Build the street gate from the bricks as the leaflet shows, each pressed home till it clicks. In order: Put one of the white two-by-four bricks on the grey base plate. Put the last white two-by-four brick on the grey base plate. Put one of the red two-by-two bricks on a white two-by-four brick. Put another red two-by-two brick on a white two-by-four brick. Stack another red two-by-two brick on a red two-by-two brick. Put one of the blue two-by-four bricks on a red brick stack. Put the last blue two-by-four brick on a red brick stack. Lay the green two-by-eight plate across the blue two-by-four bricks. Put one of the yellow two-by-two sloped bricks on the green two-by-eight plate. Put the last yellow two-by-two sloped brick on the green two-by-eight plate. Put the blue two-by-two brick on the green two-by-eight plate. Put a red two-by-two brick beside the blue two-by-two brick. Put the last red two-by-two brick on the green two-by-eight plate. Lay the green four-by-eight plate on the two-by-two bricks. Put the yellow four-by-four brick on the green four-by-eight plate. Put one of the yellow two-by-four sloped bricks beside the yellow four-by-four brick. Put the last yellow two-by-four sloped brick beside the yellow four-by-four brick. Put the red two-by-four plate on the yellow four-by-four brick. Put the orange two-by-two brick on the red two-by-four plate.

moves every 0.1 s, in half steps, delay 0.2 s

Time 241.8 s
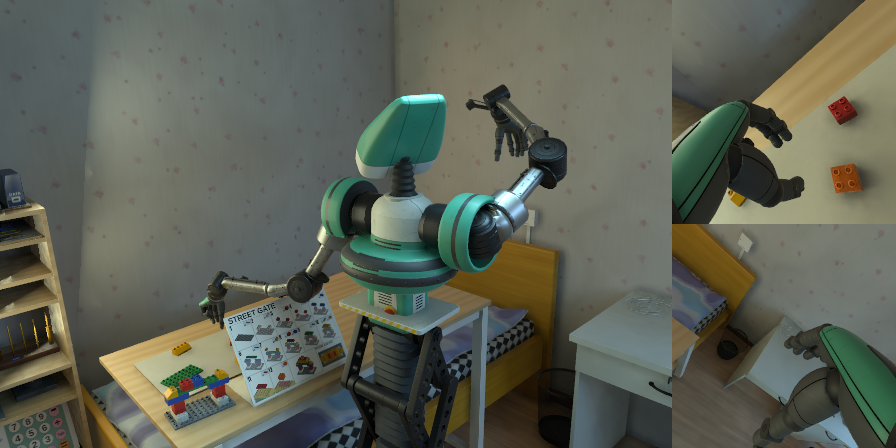C516 R637573692500600500569500572096t515488623i521606624m504606625r487607622l472604602e637563599 L383720711501600500556500417044t515483625i523424625m507424625r490460566l478461560e470664653

L530510565
L523508549500502500500
L514504526
L504500509
hold
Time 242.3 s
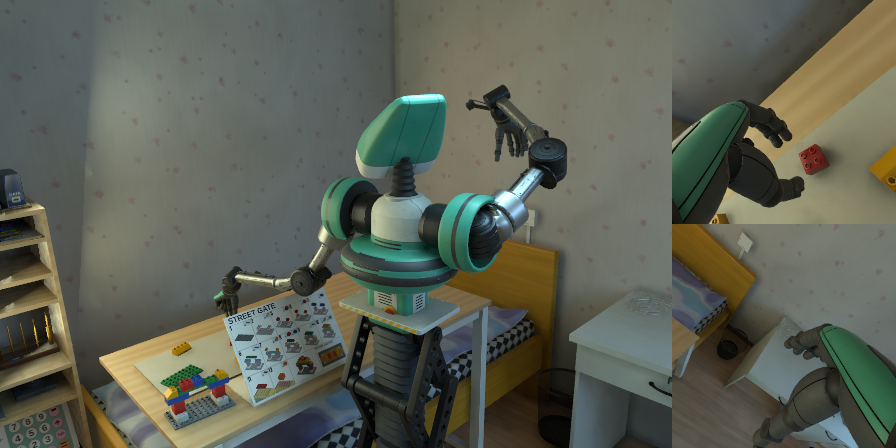C516 R637573692500600500569500572096t515488623i521606624m504606625r487607622l472604602e636563599 L390723727500600500554500416044t515483625i523424625m507424625r490460566l478461560e471662661

hold
L502520499
L504540499
L504554501500498500500
L501552502
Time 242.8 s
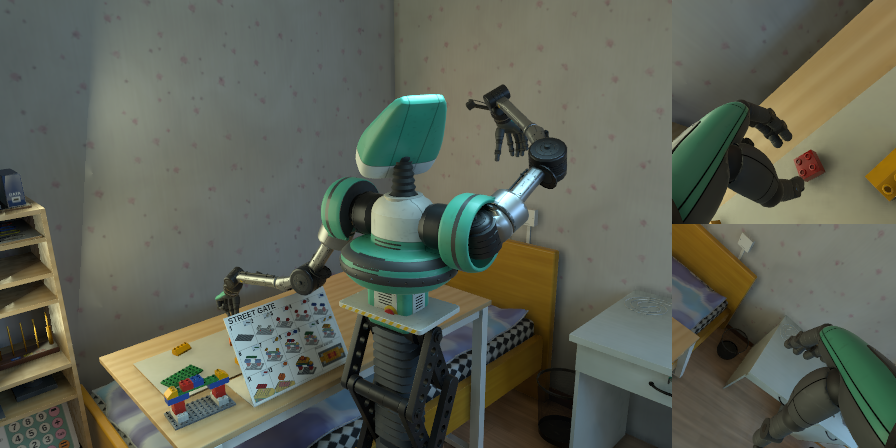C516 R637573692500600500569500572096t515488623i521606624m504606625r487607622l472604602e636563599 L390727727500600500554500416044t515483625i523424625m507424625r490460566l478461560e471662661

L502544500
L500534498
L500518500
L500506500
hold
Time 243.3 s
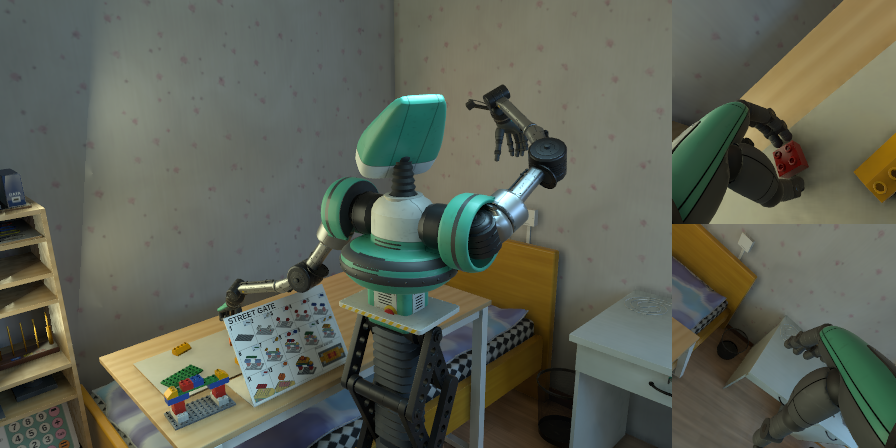C516 R637573692500600500569500572096t515488623i521606624m504606625r487607622l472604602e636563599 L390736727500600500555500417044t515483625i523424625m507425625r490460566l478461560e469660663

hold
L500500500t500494500i500505500m500506500
Lt500488500i500511500m500511500
Lt500497499i500501500m499501500
Lt501487497i500506499m499506498r500499498l501499498
Lt502476493i499510497m499511496r500500497
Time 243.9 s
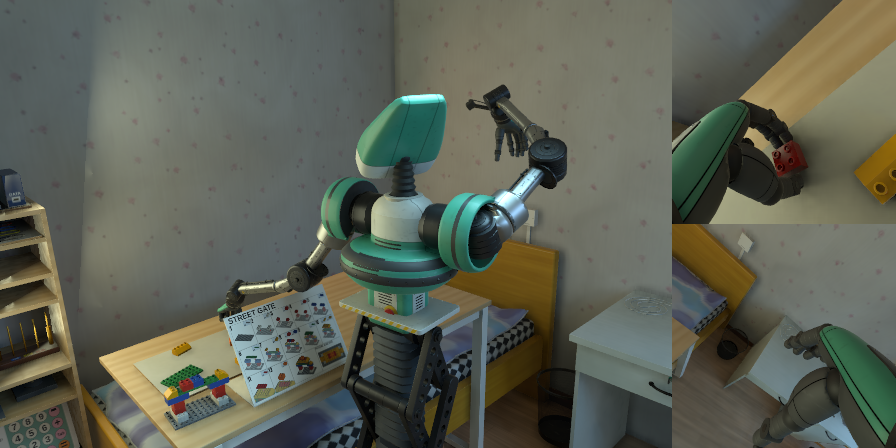C516 R637573692500600500569500572096t515488623i521606624m504606625r487607622l472604602e636563599 L390736727500600500555500417030t515476625i524431625m507431625r490460566l478461560e469660663

Lt503469489i498516496m500516494r500500497l501500497
Lt503472490r500500497l500500497
Lt503472489i498515496r500500497
Lr500500497l500500498
Lr500500497l501499498
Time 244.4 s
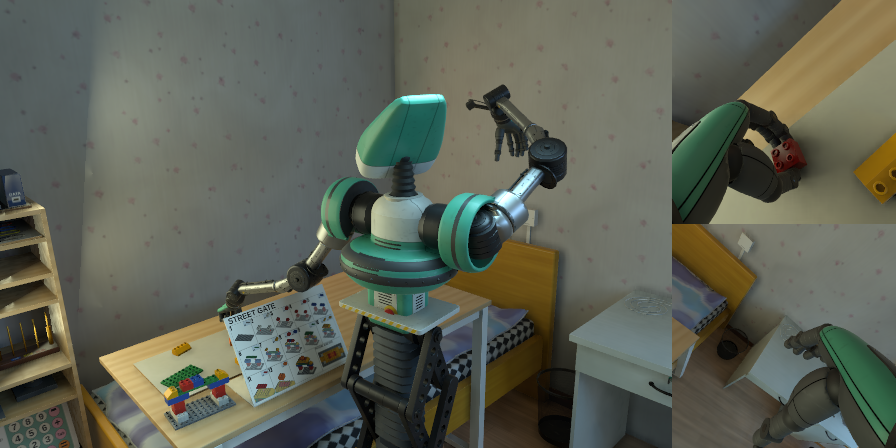C516 R637573692500600500569500572096t515488623i521606624m504606625r487607622l472604602e636563599 L390737727500600500555500417026t515472624i523431625m507431625r490460562l479460556e469660663

Ll501499498
L500498500r500499497l500499498
L500490500
L500480500
L500468500r500499499l500499498
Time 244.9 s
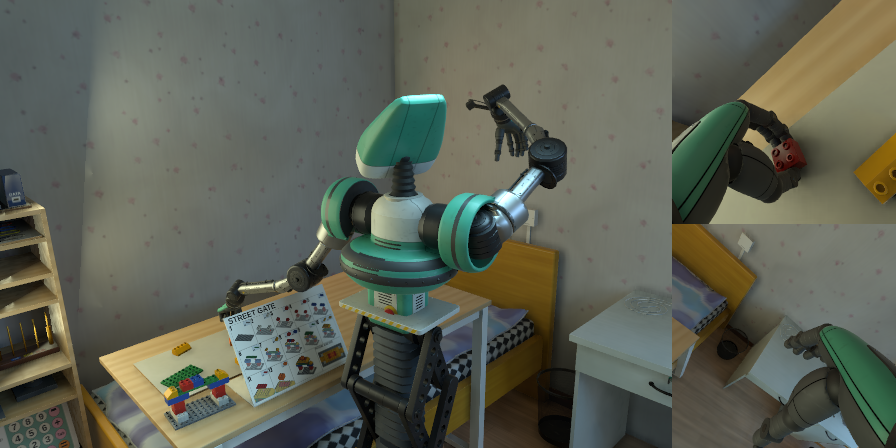C516 R637573692500600500569500572096t515488623i521606624m504606625r487607622l472604602e636563599 L390736727500600500555500417026t515472624i523431625m507431625r490460558l479459553e469660663

L499460498
L494450484500498500500
L488440464r499499499e516516477
L480432438
L478432414
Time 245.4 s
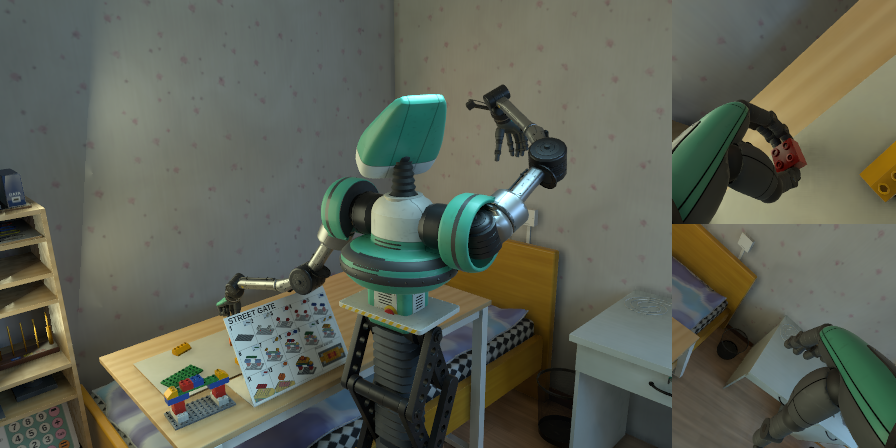C516 R637573692500600500569500572096t515488623i521606624m504606625r487607622l472604602e636563599 L389725724500600500556500417026t515472624i523431625m507431625r490458557l478458551e472663659

L479438398
L485444391
L490450387500498498500
L493452385
L495456386
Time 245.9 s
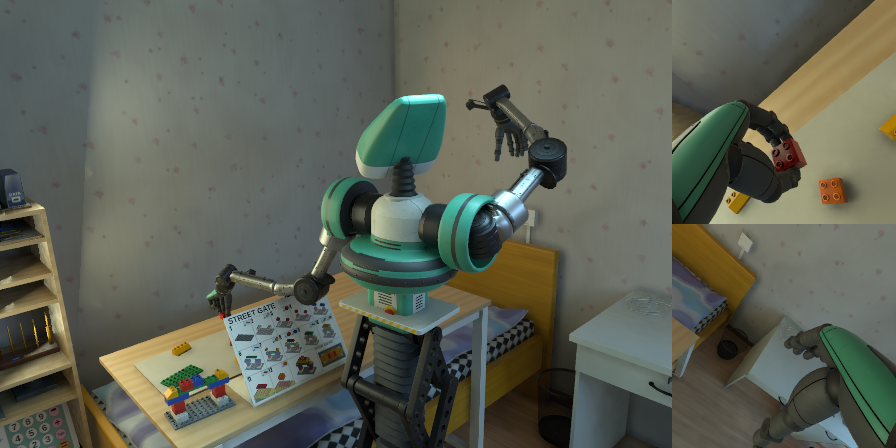C516 R637573692500600500569500572096t515488623i521606624m504606625r487607622l472604602e636563599 L386711703499600500556501417026t515472624i523431625m507431625r490458556l478458551e475667645

L497456386498500500500e511502447
L497458384
L497458384
L498460382499498498500
L500464383
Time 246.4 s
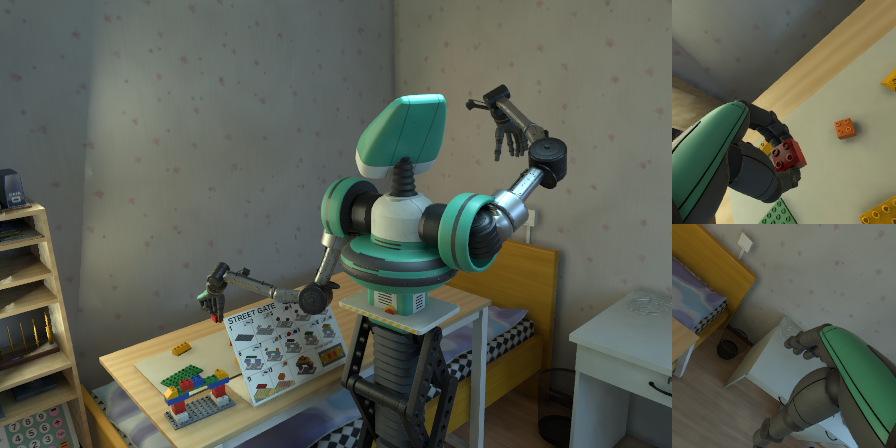C516 R637573692500600500569500572096t515488623i521606624m504606625r487607622l472604602e637563599 L387699671499600500557500418026t515472624i523431625m507431625r490458556l478458551e478668631

L500476381
L500488381e510496467
L505506380500498500500e511502488
L508522383e510506500
L509536385e508500492
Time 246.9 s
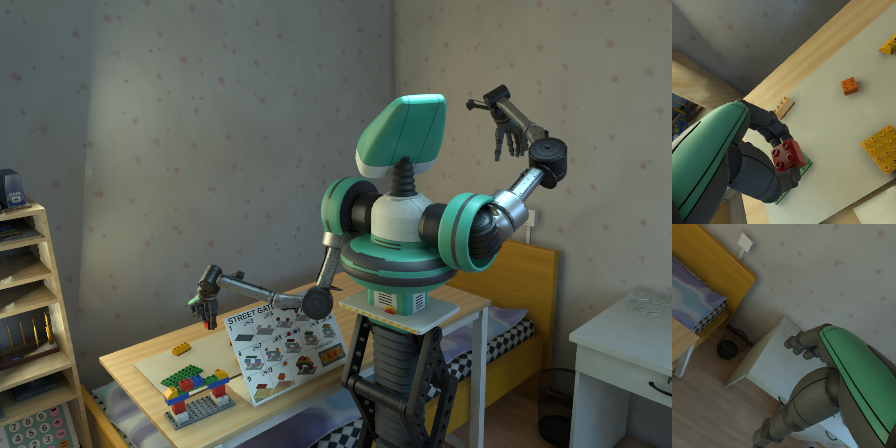C516 R637573692500600500569500572096t515488623i521606624m504606625r487607622l472604602e637563599 L388694642500600500558501418026t515472624i523431625m507431625r490458556l478458551e481667621

L508542389e508492467
L509542395e509484445
L509540403e508480440
L507530421500498500500e505482454
L505522444e502486467
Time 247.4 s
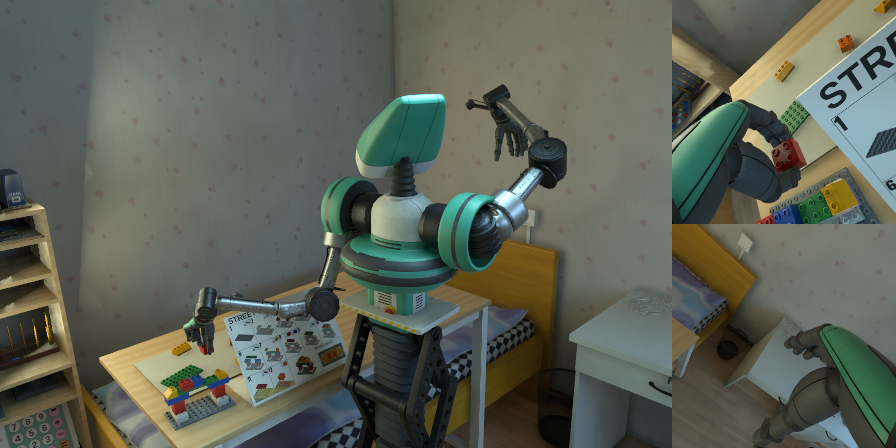C516 R637573692500600500569500572096t515488623i521606624m504606625r487607622l472604602e637563599 L391702617500600500558500419026t515472624i523431625m507431625r490458556l478458551e484665612

L503512472
L502506490
hold
hold
hold
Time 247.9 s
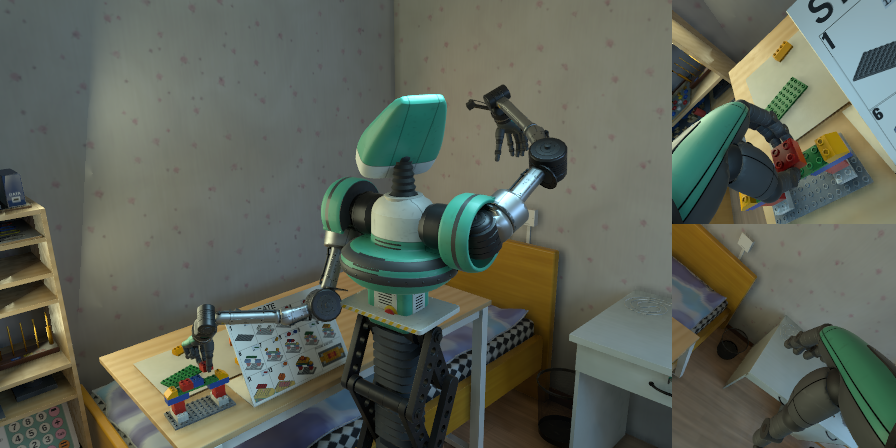C516 R637573692500600500569500572096t515488623i521606624m504606625r487607622l472604602e637563599 L392706607500600500559500419026t515472624i523431625m507431625r490458556l478458551e484663608

L500514502502502500500
L500528502
L500532502504502501500
L500526500
L500516500501500502500
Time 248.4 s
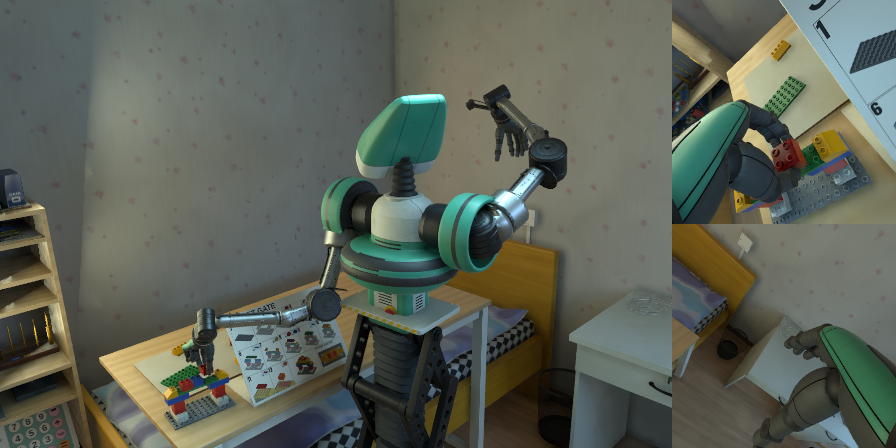C516 R637573692500600500569500572096t515488623i521606624m504606625r487607622l472604602e637563599 L392711607499600502558502419026t515472624i523431625m507431625r490458556l478458551e484663608

hold
hold
hold
L500504498
L500506498
L500508498
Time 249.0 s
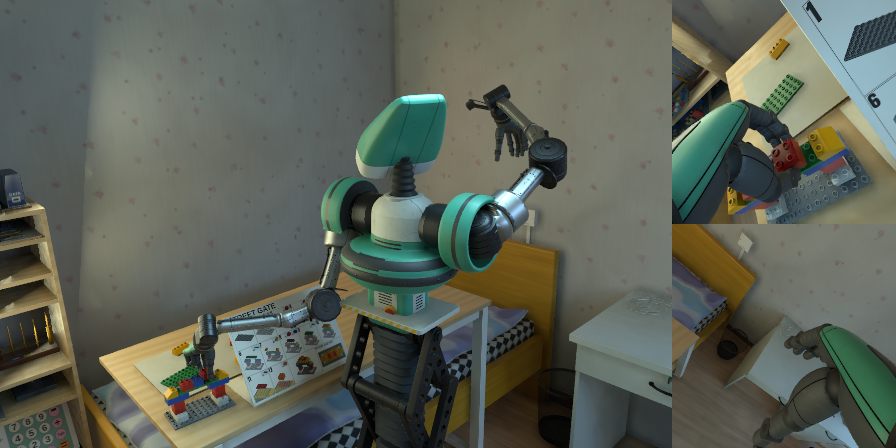C516 R637573692500600500569500572096t515488623i521606624m504606625r487607622l472604602e637563599 L392713607498600502558503419026t515472624i523431625m507431625r490458556l478458551e484663609

L500506500
L500506500
L498502500
L497502497
hold
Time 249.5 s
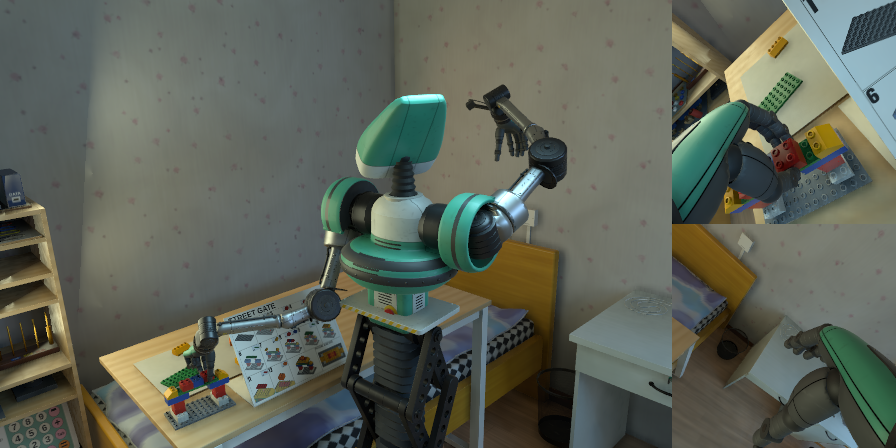C516 R637573692500600500569500572096t515488623i521606624m504606625r487607622l472604602e637563599 L392715607499600502558502419026t515472624i523431625m507431625r490458556l478458551e484663609

L498506500
L500508500
L502508500
hold
hold
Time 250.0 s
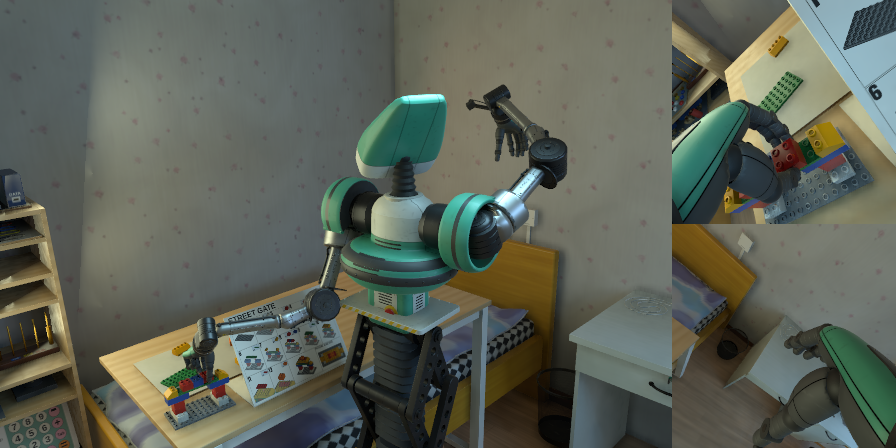C516 R637573692500600500569500572096t515488623i521606624m504606625r487607622l472604602e637563599 L392715607498600502558503419026t515472624i523431625m507431624r490458556l478458551e483663609

L502512500
L502516500
L502524500
L502530499
L502532499
hold
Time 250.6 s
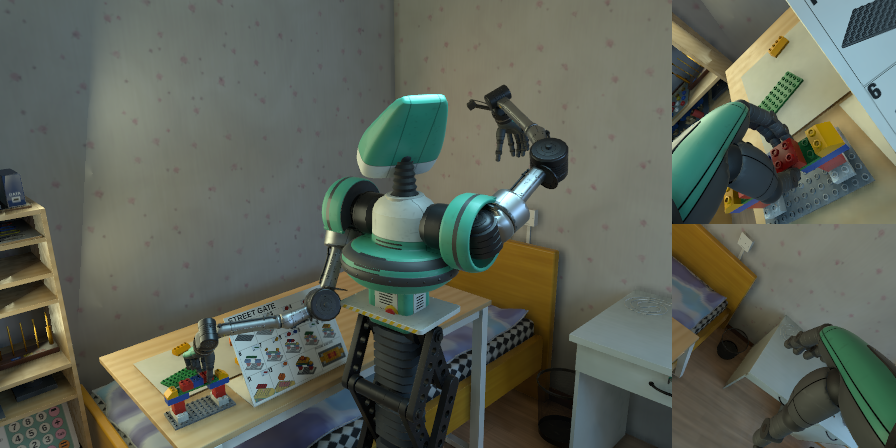C516 R638573692500600500569500572096t515488623i521606624m504606625r487607622l472604602e637563599 L392716606497600502558504419026t515472623i523431625m507432624r490458556l478458551e483663609

hold
hold
hold
L502510500
L502504500
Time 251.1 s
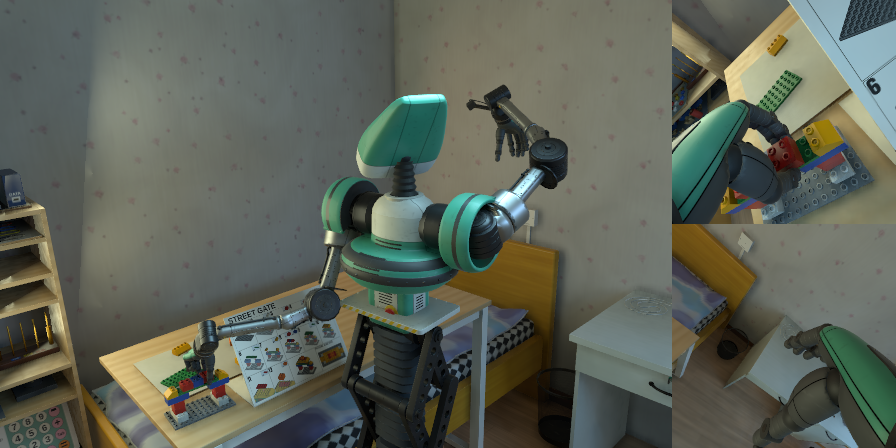C516 R637573692500600500569500572096t515488623i521606624m504606625r487607622l472604602e637563599 L392717607497600502558504419026t516472623i523432625m507432623r490458556l478458551e483663609

L502504500
L502504500
L503504503498502500500
L503504505498504500500e496502507
L503504505500504498500e496502509
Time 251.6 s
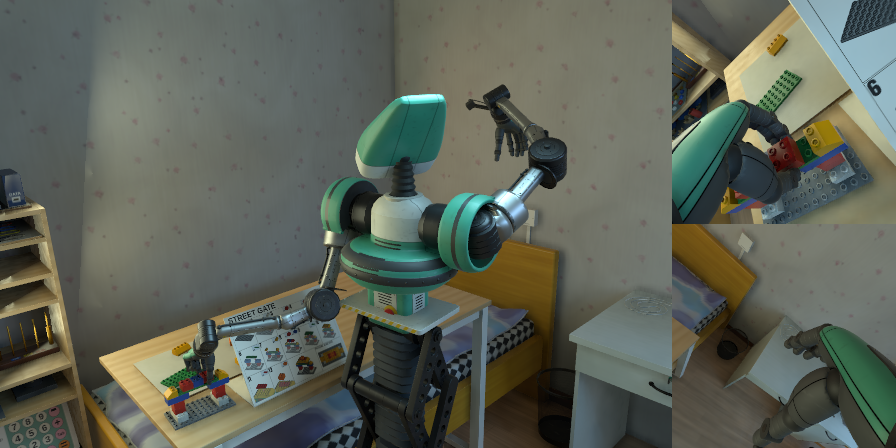C516 R637573692500600500569500572096t515488623i521606624m504606625r487607622l472604602e636563599 L392717607498600501558502418026t515472623i523432625m507432624r490458556l478458551e483663609

hold
L500506502
L498506500
hold
L496506499
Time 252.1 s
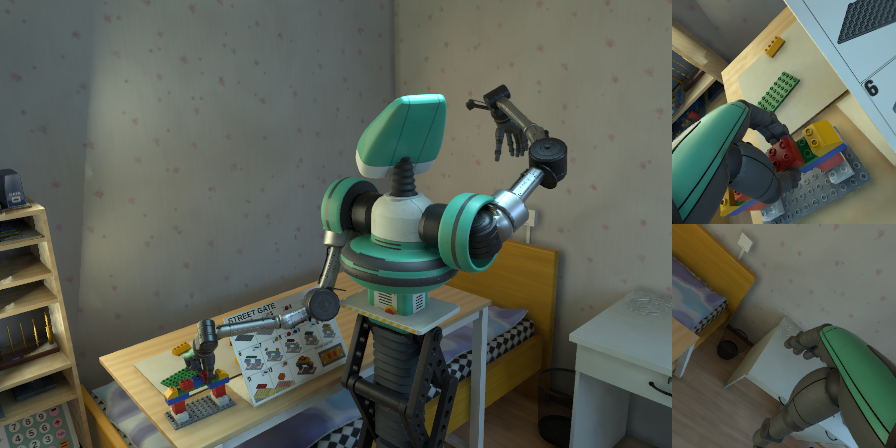C516 R637573692500600500569500572096t515488623i521606624m504606625r487607622l472604602e637563599 L392717607498600502556503418026t516472623i523432625m507432624r490458556l478458551e482663610

L498510500
L498514500
hold
hold
hold
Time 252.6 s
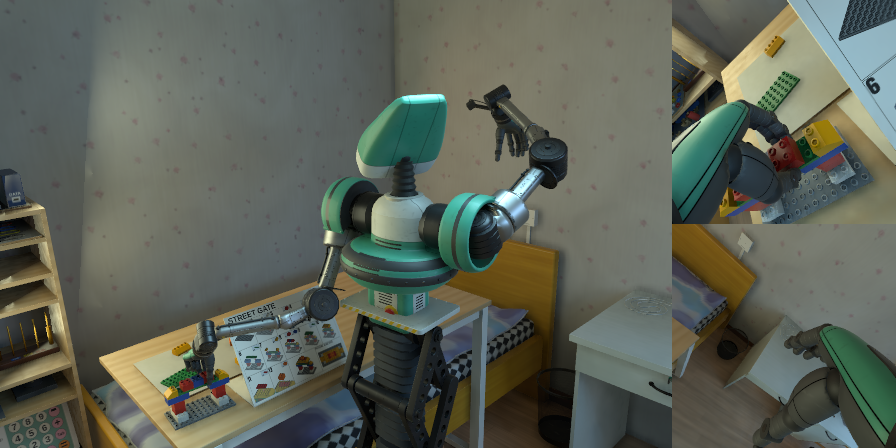C516 R637573692500600500569500572096t515488623i521606624m504606625r487607622l472604602e637563599 L391717607498600502556503418026t516472623i523432625m507432624r490458556l478458551e482663610

hold
L502512500
L502518500
L502524500
L502530500
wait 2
